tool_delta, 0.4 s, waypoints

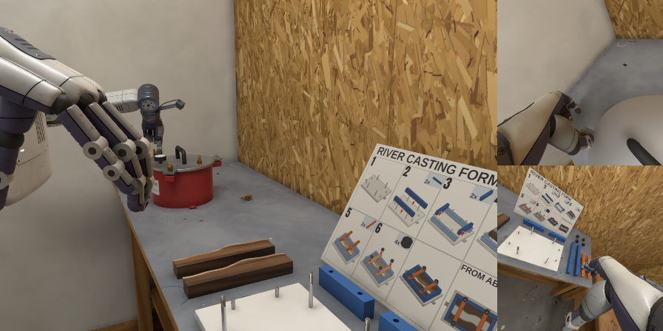R -154 103 326, 0 100 0, 99 0 12, 96, tips 15 -12 123, 21 106 124, 4 106 125, -13 107 122, -28 104 102. L -331 295 1446, 0 100 0, 15 0 -99, 29, tips 19 -18 125, 15 -81 125, 6 -43 74, -10 -41 66, -21 -39 60. Camera 450, 0 24 97, 100 2 0

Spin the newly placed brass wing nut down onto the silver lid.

R500499500 L468489501500500500509t497509500i500500501m500500500r500500499l500500500
